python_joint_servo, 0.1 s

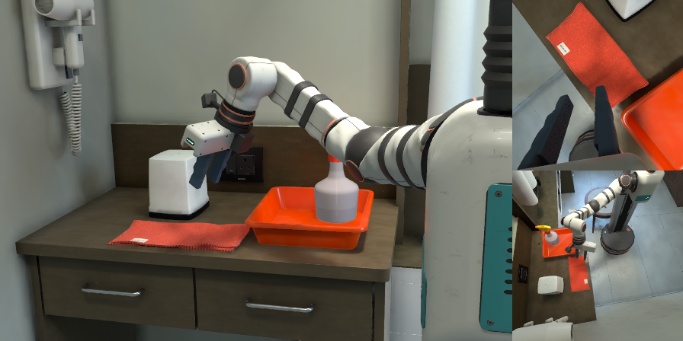R joints 54 59 54 -139 92 -11, 504 -533 925, 43 -16 -89, -38 -93 -1, 38. Torso joints 643. Camera 130 547 1204, 25 -94 -23, -97 -25 -3
arm.servo_j([0.942, 1.028, 0.938, -2.424, 1.599, -0.196])
arm.gripper.move(0.038)
torso.move(0.643)

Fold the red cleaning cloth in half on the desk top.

arm.servo_j([0.967, 1.026, 0.934, -2.438, 1.616, -0.202])
torso.move(0.617)
